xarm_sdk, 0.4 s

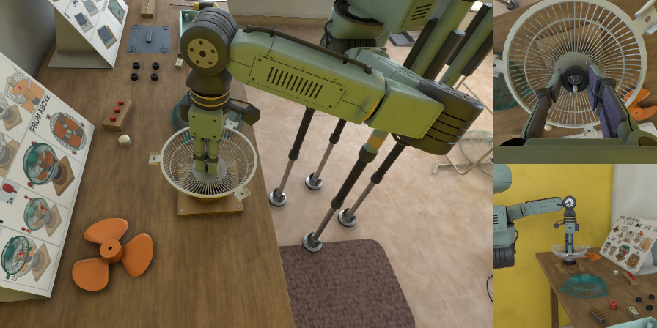R 661 91 116, 0 0 -100, 64 77 0, 40. Base. Camera 844 437 575, -40 -50 -77, -84 53 10
arm.set_servo_cartesian([660.8, 90.8, 115.8, 179.9, -0.1, 140.3])
arm.set_gripper_position(282)
base.move(0.0, 0.0, 0.0)

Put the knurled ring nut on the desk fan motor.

arm.set_servo_cartesian([660.6, 90.3, 106.1, 180.0, -0.1, 139.6])
arm.set_gripper_position(240)
base.move(-0.1, 0.0, 0.0)
